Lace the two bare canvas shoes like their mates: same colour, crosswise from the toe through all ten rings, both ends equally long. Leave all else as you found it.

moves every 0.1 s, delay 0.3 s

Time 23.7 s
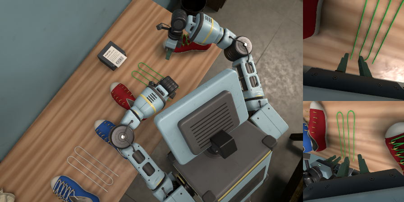C579 R527757359487591460531542585026e603724355 L524781311502600500555499583030e471714254

L476460493506500494500e478485469
L470465491507500493500
L462480490509500491500
L456496489511500489497
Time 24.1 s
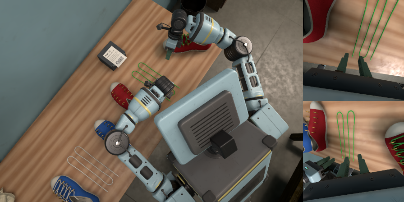C579 R527757359487591460531542585026e603724355 L519769310506600505555493583030e466710247

L453505488512500489500
L453508487512500489500e474526446
Re500498500 L454509487511500489500e480524449
L454508487511499489500
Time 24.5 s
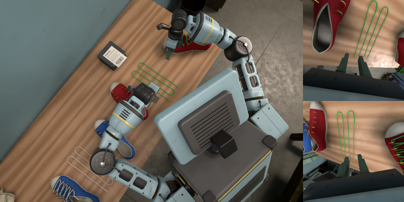C579 R527757359487591460532542585026e603724355 L503760305520596518553474581027e453712228

L453507488512499490500
L455509488511500490500
L461507490509500491500
L469506492508500493500
